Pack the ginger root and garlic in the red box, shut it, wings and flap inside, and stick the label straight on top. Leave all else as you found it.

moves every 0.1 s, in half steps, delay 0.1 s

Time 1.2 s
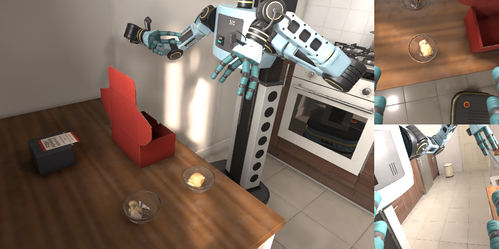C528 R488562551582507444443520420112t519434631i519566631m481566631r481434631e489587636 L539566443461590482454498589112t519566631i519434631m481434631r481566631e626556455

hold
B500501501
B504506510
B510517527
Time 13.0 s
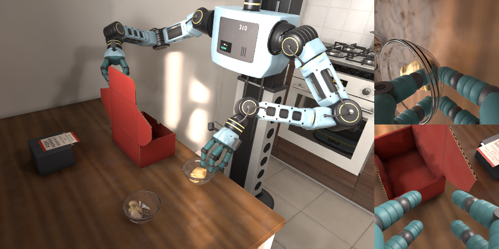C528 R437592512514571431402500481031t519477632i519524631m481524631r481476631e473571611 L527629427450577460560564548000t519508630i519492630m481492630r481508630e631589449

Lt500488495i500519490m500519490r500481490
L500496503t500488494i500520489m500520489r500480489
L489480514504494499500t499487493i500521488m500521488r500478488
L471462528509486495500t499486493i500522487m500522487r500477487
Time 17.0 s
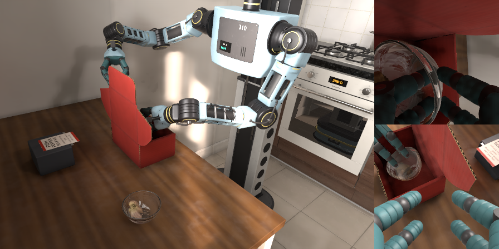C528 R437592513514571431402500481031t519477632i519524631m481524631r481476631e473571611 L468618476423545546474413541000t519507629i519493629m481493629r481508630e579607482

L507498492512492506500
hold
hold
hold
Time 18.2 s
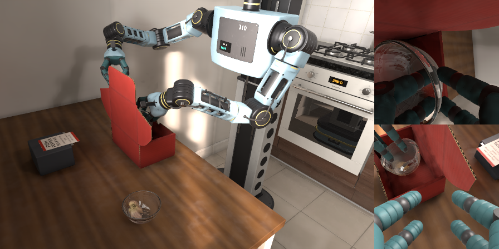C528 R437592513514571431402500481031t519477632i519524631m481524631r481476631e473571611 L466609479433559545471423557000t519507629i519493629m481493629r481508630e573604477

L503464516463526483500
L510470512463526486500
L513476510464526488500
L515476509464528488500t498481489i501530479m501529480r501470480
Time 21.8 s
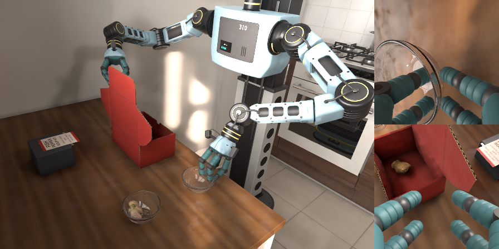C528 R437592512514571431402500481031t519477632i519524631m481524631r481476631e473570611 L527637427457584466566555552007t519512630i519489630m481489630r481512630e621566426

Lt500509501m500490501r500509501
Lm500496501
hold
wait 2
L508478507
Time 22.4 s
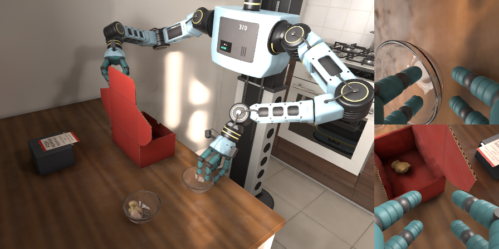C528 R437592512514571431402500481031t519477632i519524631m481524631r481476631e473570611 L527637427457584466566555552030t519523631i519477631m481477631r481522631e621566426

L514454511
L521426516
L521414516
L499418498498500501500
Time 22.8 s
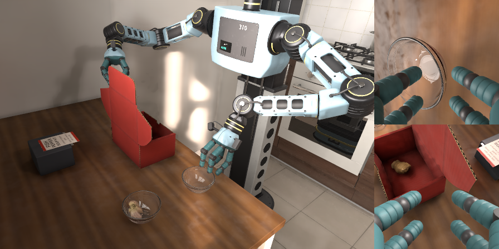C528 R437592512514571431402500481031t519477632i519524631m481524631r481476631e473570611 L530629429457584466565555552030t519523631i519477631m481477631r481523631e623563426

L467432475497500503500
L436458449497500505500
L417482433495500507500
L408496425493500508500
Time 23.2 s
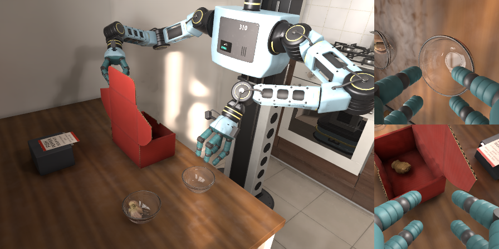C528 R437592513514571431402500481031t519477632i519524631m481524631r481476631e473570611 L523618424456582465565557551030t519523631i519477631m481477631r481523631e622560424

L406500425493500508500
L406500425493500508500e424528495
L407502426493500508500e423524498
L413512431493500508500e426522501
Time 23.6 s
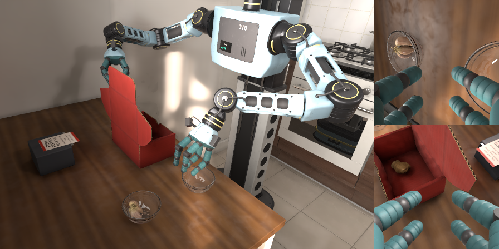C528 R437592512514571431402500481031t519477632i519524631m481524631r481476631e473570611 L504618409452579462562561549030t519523631i519477631m481477631r481523631e607567423

L422522439493500508500e431524507
L442532454e445520508
L462534469
L482524484
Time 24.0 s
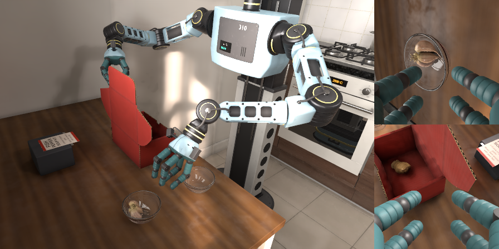C528 R437592512514571431402500481031t519477632i519524631m481524631r481476631e473570612 L493623400450577460560564548030t519523631i519477631m481477631r481523631e598570424

hold
L502504499
hold
hold
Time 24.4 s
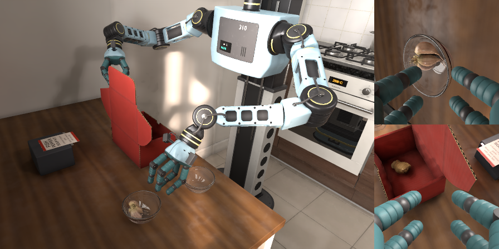C528 R437592513514571431402500481031t519477632i519524631m481524631r481476631e473570612 L492625399450577460560564547030t519523631i519477631m481477631r481523631e595571425

L496516495
L491532492
L487546490
L487548490
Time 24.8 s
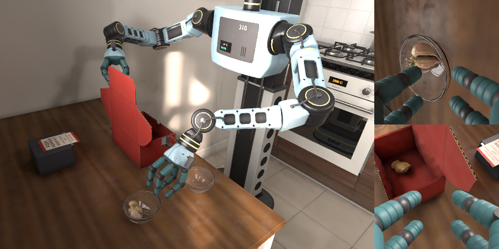C528 R437592513514571431402500481031t519477632i519524631m481524631r481476631e473570612 L491628398450577460560564548030t519523631i519477631m481477631r481523631e594572425

L487548490
L490542490
L493528495
hold
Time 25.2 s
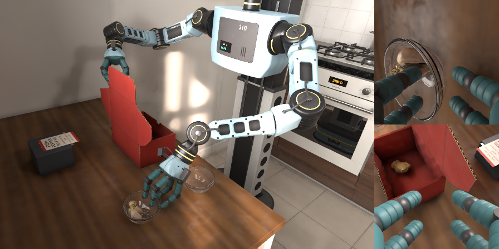C528 R437592512514571431402500481031t519477632i519524631m481524631r481476631e473570612 L488637396450577460560564547030t519523631i519477631m481477631r481523631e589576428

hold
Lt500496500i500504500m500505500r500495500
hold
Lt500496500i500504500m500505500r500495500
Lt500496500i500504500m500505500r500495500
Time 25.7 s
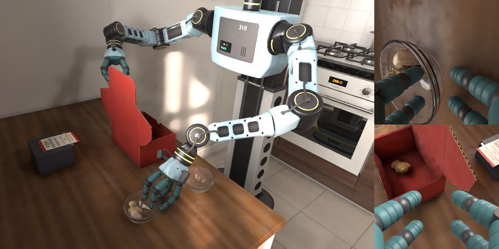C528 R437592513514571431402500481031t519477632i519524631m481524631r481476631e473570612 L488638396450576460560564547025t519520631i519479631m481480631r481520631e589576428

Lt500496500i500504500m500505500r500495500
Lt500496500i500504500m500505500r500495500
Lt500496500i500504500m500505500r500495500
Lt500496500i500504500m500505500r500495500
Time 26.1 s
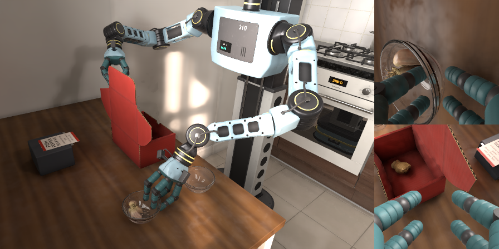C528 R437592513514571431402500481031t519477632i519524631m481524631r481476631e473570612 L488638396450576460560564547016t519516631i519484631m481486631r481514631e589576428

Lt500496500i500504500m500505500r500495500
Lt500496500i500504500m500505500r500499500
Lt500496500i500504500m500505500r500501500
Lt500496500i500504500m500500499
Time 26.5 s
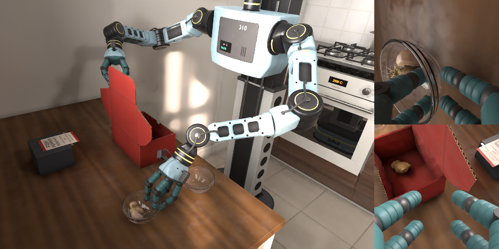C528 R437592513514571431402500481031t519477632i519524631m481524631r481476631e473570612 L488638396450576460560564547007t519511631i519488631m481491631r481510632e589576428

Lt499500500i500501500m500502499r500497499
Lt500492496i500513494m500515493r500484493
Lt500483490i500525485m500528484r500472484
Lt500481489i500528483m500530481r500470482
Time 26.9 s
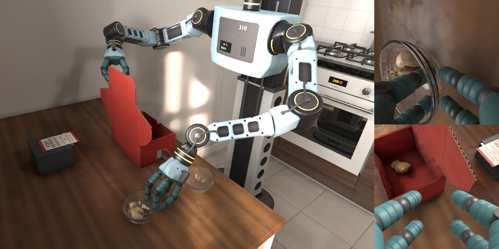C528 R437592513514571431402500481031t519477632i519524631m481524631r481476631e473570612 L488638396450576460560564547002t519509631i519491631m481492631r481510631e589576428

L501494502t500486493i500522488m500524486r500476487
L501478502
L503460500
L503452500
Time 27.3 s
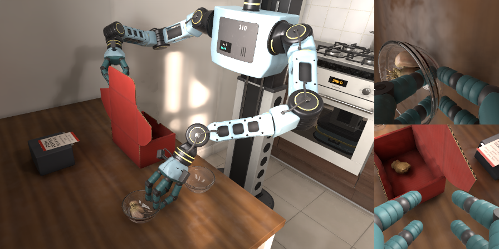C528 R437592512514571431402500481031t519477632i519524631m481524631r481476631e473570612 L488637396450577460560564548000t519507629i519492630m481494631r481509631e589576428

L503454500t499486492i500523486m500525484r500475485
L501468502t499483491i500526483m500528481r500472482
Lt499481489i500529480m500531478r500469479
Li500530479m500532477r500468478
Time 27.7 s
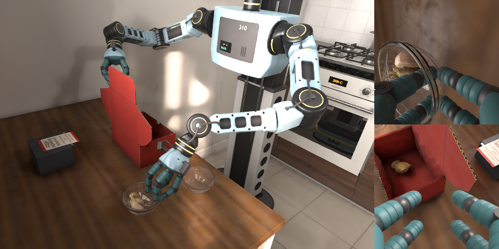C528 R437592513514571431402500481031t519477632i519524631m481524631r481476631e473570612 L488629396450577460560564547000t519507629i519492630m481494631r481508630e591573426

hold
hold
L514486520504496499500
L527474545507492497500
L541460573511486494500e524488491
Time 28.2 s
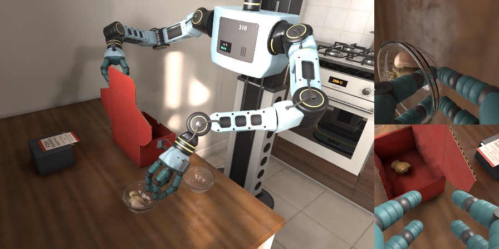C528 R437592512514571431402500481031t519477632i519524631m481524631r481476631e473570612 L488628396450577460560564548000t519507629i519492630m481494631r481508630e591573426

L553452591512482493500e524486491
L557446603515480490500
L561444607517478489500
L563444609516478487500
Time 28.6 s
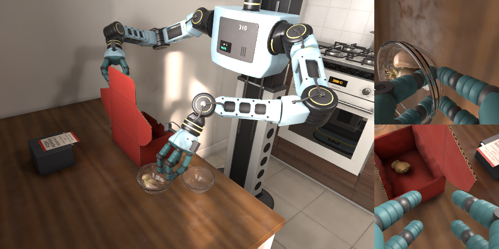C528 R437592513514571431402500481031t519477632i519524631m481524631r481476631e473570612 L498620413458582462557557560000t519507629i519492630m481494630r481508630e597571424

L561446610517478489500
L551446613517478489500
L533450617521476491500e454508507
L498458618523474494500e421516517
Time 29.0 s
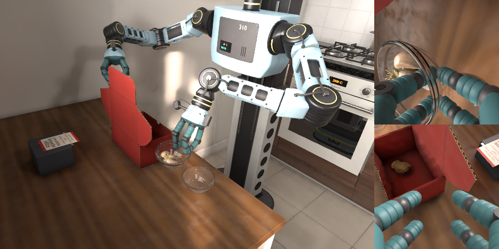C528 R437592513514571431402500481031t519477632i519524631m481524631r481476631e473570611 L507612430467587465552548570000t519507629i519492630m481494630r481508630e597571424

L462468615526474497500
L434476613527474501500
L420482608525476503500
L416484606527476504500
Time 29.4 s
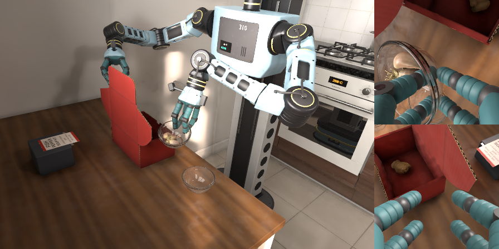C528 R437592512514571431402500481031t519477632i519524631m481524631r481476631e473570611 L502606450474593473541536584000t519507629i519492630m481494630r481508630e582575429

L416484606525476505500
L416482606526476507500e403502568
L418484605526476507500e411496572
L417488601528476509500e423494573
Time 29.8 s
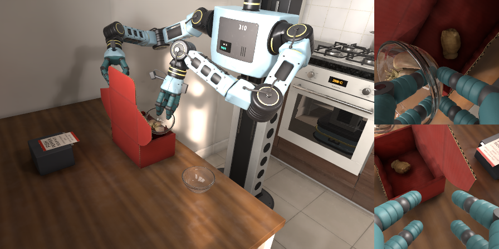C528 R437592513514571431402500481031t519477632i519524631m481524631r481476631e473570612 L487603468475596484527523594000t519507629i519492630m481494630r481508630e563577440

L422494591528474509500e437498572
L436508564532472510500e463508553
L454524535534472511500
L468538511536470512500
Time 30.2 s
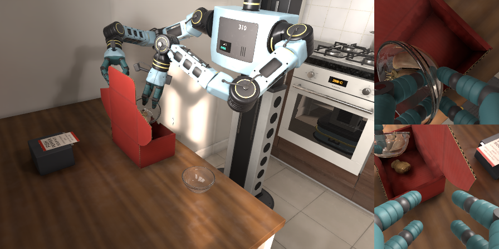C528 R437592513514571431402500481031t519477632i519524631m481524631r481476631e473571611 L472603486473596498509504600000t519507629i519492630m481494630r481508630e551578454

L475546497536470512500
L478548492536470512500
L481546492534472514500
L485540494535474515500
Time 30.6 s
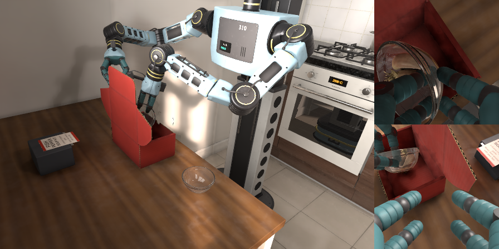C528 R437592513514571431402500481031t519477632i519524631m481524631r481476631e473571611 L467610486467594512494485599000t519507629i519492630m481494630r481508630e554582455

L489532496536476519500
L495524497536476522500
L497520497536476522500
L499518498536478522500
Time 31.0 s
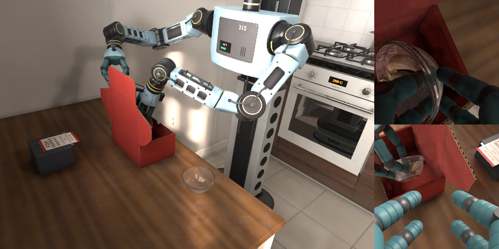C528 R437592513514571431402500481031t519477632i519524631m481524631r481476631e473571612 L464616486454585527481461590000t519507629i519492630m481494630r481508630e563592457

L497516497536478522500
L499514493536478522500
L504508489536478519500
L506504482539478517500e546524509
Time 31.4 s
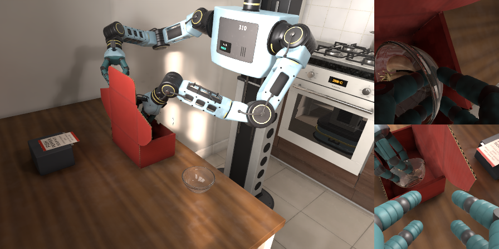C528 R437592513514571431402500481031t519477632i519524631m481524631r481476631e473571611 L463619486442572536476442578000t519507629i519493630m481494630r481508630e569597459

L506500479540480514500
L508498478540480514500
L510498477540480514500
L508498478538480515500
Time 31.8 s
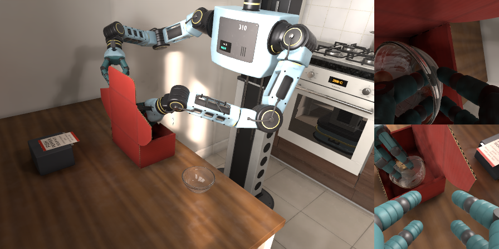C528 R437592513514571431402500481031t519477632i519524631m481524631r481476631e473570611 L463619483431557544474423558000t519507629i519493629m481494630r481508630e577601461

L508498481537480514500
L507498484530484512500
L506498488522488508500t500482491m500532477
L504498492514492504500
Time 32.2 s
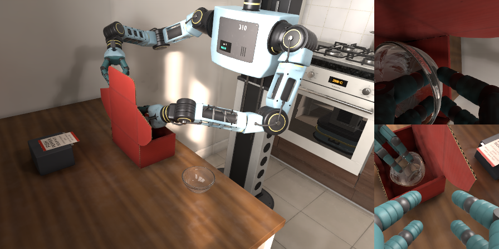C528 R437592513514571431402500481031t519477632i519524631m481524631r481476631e473570611 L464618480421540546475410535000t519507629i519493629m481494630r481508630e584605465

hold
hold
hold
L501488502492504496500
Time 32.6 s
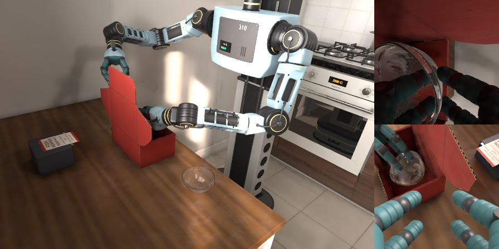C528 R437592513514571431402500481031t519477632i519524631m481524631r481476631e473570611 L464618479419537546475408530000t519507630i519493629m481494630r481508630e584605466

L501478504484510493500
L501466507476516489500
L500460510470518486500
L500454510468520482500t499482490i500529480r500467477
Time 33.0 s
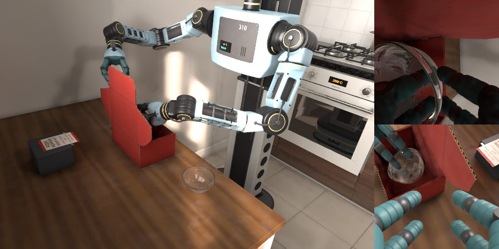C528 R437592513514571431402500481031t519477632i519524631m481524631r481476631e473570611 L464614480425547546473414543000t519507630i519493629m481494630r481508630e580602462

L500452513465522482500
L502454512464524481500
L503456510463524483500
L508464509463524483500
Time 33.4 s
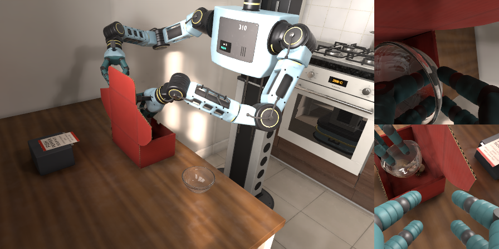C528 R437592513514571431402500481031t519477632i519524631m481524631r481476631e473570611 L464608482436563544471427562000t519507630i519493629m481494630r481508630e573598457

L512470508465526485500
L515474506465526485500
L517476505464526488500
L517478505464526488500
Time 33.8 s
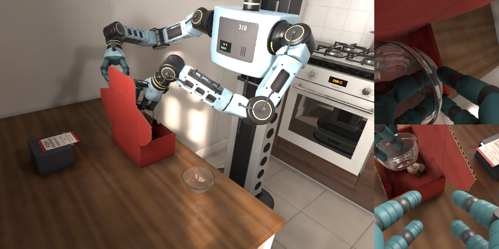C528 R437592513514571431402500481031t519477632i519524631m481524631r481476631e473570612 L466603483449577537476445580000t519507630i519493629m481494630r481508630e565591453

L518478506464526488500
L518478506465528485500
L518478506463528486500
L518480503463526486500
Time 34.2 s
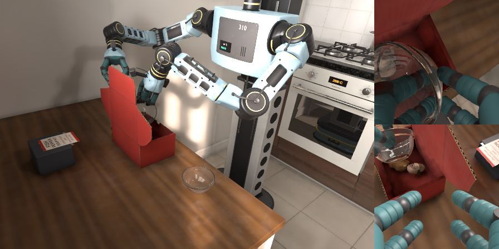C528 R437592513514571431402500481031t519477632i519524631m481524631r481476631e473570612 L469600484460588527487466593000t519507630i519493629m481494630r481508630e559584451

L521482501464526488500
L535488482466526489500
L550498460464528491500e509476467
L565508434464528493500e534484450
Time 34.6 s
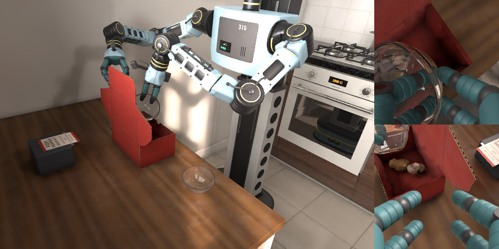C528 R437592513514571431402500481031t519477632i519524631m481524631r481476631e473570612 L474598481471595510502490599000t519507630i519493629m481494630r481508630e555577448

L577514420465530495500
L580516412465530495500
L583520409464530493500
L583520409464530493500
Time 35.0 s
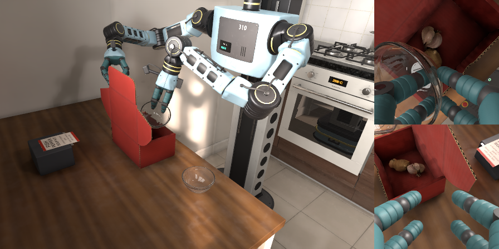C528 R437592513514571431402500481031t519477632i519524631m481524631r481476631e473570612 L487601467473596494520511597000t519507630i519493629m481494630r481508630e565576438

L585520411464530493500
L585520411465530495500
L583522409465528495500
L576526403465530495500e598472456
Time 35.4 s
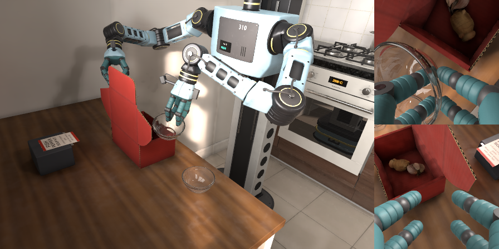C528 R437592513514571431402500481031t519477632i519524631m481524631r481476631e473570612 L501604451473594478538531587000t519507630i519493629m481494630r481508630e581574429

L561530397468530495500
L526538392473528499500
L490544389480526501500
L463550388484524503500
